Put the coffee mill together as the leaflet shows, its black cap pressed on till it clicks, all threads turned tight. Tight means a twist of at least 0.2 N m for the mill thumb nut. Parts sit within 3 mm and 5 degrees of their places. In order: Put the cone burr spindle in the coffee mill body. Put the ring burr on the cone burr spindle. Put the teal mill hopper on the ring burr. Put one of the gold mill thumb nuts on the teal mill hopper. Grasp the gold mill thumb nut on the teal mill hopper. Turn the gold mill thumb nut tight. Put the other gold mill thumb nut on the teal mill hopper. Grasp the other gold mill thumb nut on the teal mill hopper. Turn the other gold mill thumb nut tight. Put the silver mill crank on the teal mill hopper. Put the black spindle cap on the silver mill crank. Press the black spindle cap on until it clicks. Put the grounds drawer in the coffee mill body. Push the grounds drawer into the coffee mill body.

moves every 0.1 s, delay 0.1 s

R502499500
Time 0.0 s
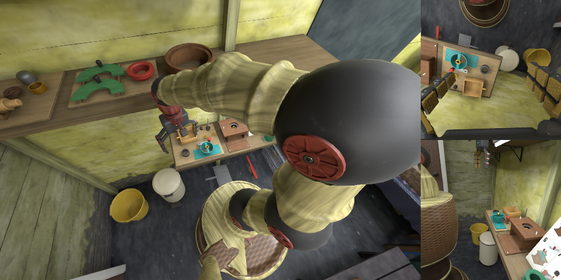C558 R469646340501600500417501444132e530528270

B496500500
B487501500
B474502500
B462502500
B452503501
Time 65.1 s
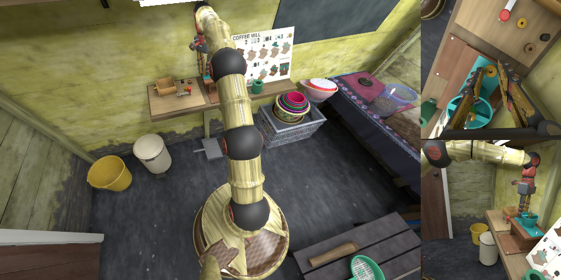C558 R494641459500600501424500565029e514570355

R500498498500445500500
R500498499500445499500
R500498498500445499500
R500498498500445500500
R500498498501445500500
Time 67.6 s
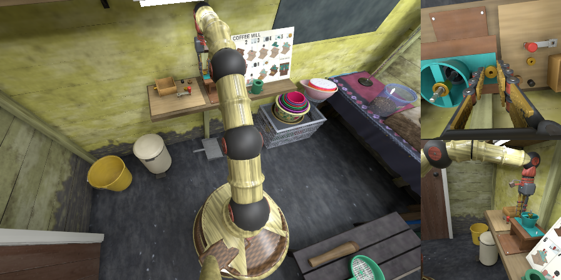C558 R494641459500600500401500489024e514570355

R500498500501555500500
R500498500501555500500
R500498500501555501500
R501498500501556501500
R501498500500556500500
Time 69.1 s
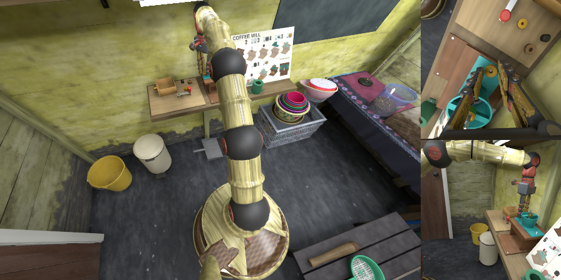C558 R494641459500600500417500556030e514570355

R500498498500445500500
R500498498501445499500
R500498499501445499500
R500498498500445500500
R500499498500445500500
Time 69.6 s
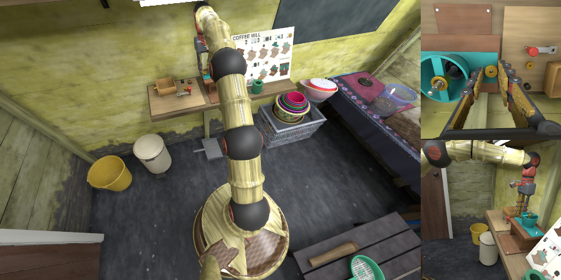C558 R494641459500600500410500457030e514570355

R500499498501445499500
R500497498501445499500
R499497498500444500500
R500498499500444500500
R500499499501445499500
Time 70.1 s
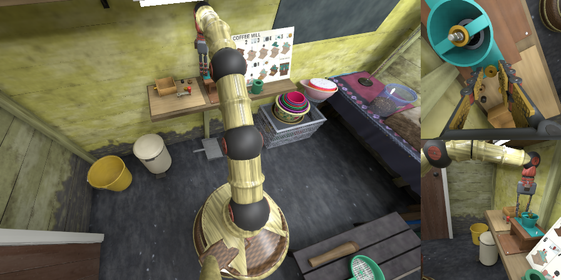C558 R494641459500600500492500400030e514570355

R500498498501448499486
R500498498500461500500
R500498499500475500500
R500499499500488500500
hold
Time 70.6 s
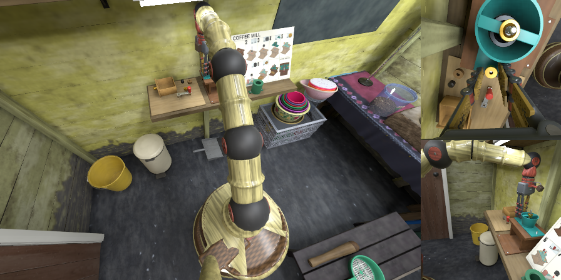C558 R494641459500600500559500419029e514570355

hold
hold
hold
R499497498500523500490
R499497498500546500500
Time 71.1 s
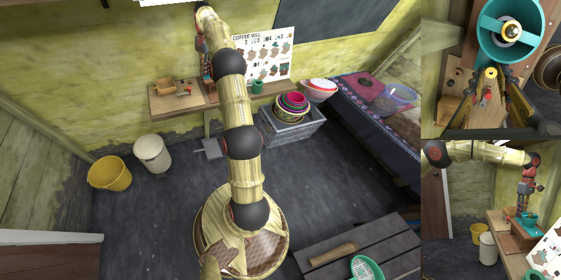C558 R494641459500600500558500418024e514570355

R499498498500555500500
R499498498500556501500
R499497498500556501500
R499497499500555501500
R499497499500555501500
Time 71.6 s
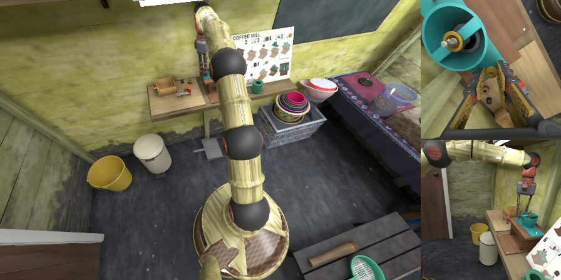C558 R494641459501600500460500408024e514570355

R499497499500556501500
R499497500500556501500
R499497500501556501500
R499497500501556501500
R500498500501555500500
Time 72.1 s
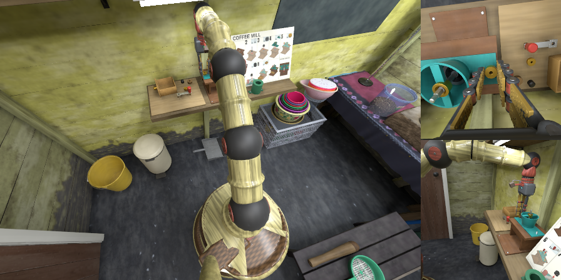C558 R494641459500600500401500488024e514570355

R500497500501555500500
R500497500501556501500
R500497500501556501500
R501497500501556500500
R501497500501556500500
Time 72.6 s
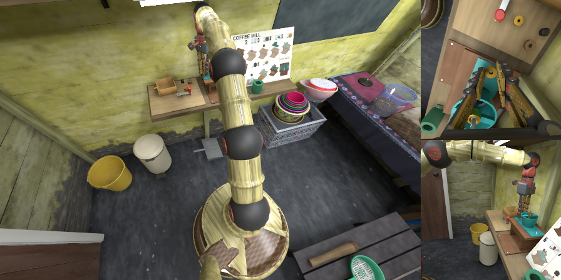C558 R494641459500600500440500580024e514570355

R501497500501553500510
R501497500501540500506
R501497499501521500500
R501498499501489500500
R500499498500460500500
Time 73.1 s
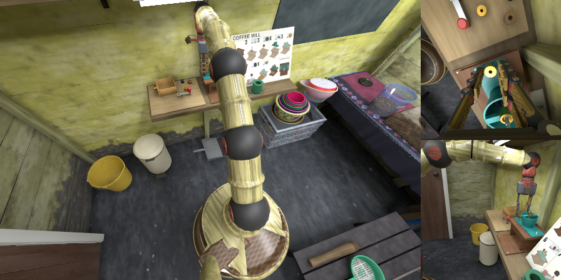C558 R494641459500600500501500600031e514570355

R500498498500447500500
R500498499501445499500
R500498498501445499500
R500498498500445499500
R500498498500445500500
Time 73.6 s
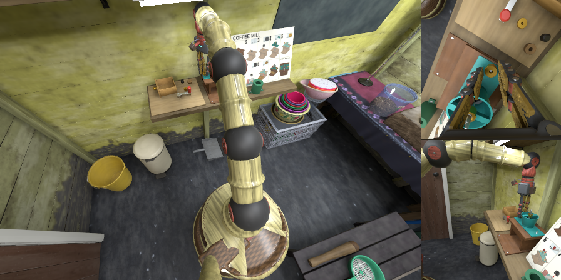C558 R494641459500600501424500565030e514570355

R500499499500444500500
R500498498500444499500
R500498498501445499500
R499498498501445500500
R500498498500445500500
